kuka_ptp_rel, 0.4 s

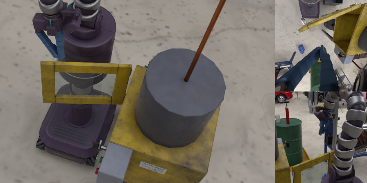R joints -2 -3 9 24 -7 28 -6, 388 14 1340, 15 20 -97, -17 97 17, 0. Torso joints 304. Camera 1294 375 2632, -56 -2 -83, -27 95 16

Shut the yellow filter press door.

PTP_REL {A1 19.30, A2 -3.02, A3 14.15, A4 3.91, A5 -15.39, A6 -1.29, A7 -13.72}
GRIP(0.5)
